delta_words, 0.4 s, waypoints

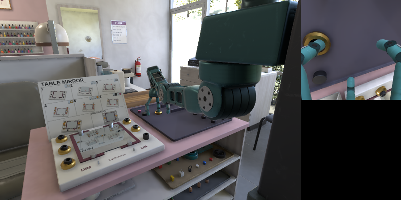R 40 386 970, 9 95 -30, -9 -29 -95, 114, tips 0 -65 153, 56 33 153, -56 33 153. Base. Camera 427, -1 30 95, 100 2 0

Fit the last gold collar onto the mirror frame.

R right 1 up 24 away 12 tipaway 3 cw 2 tipleft 1 close 31t500512500i484490500m516490500 B500500500
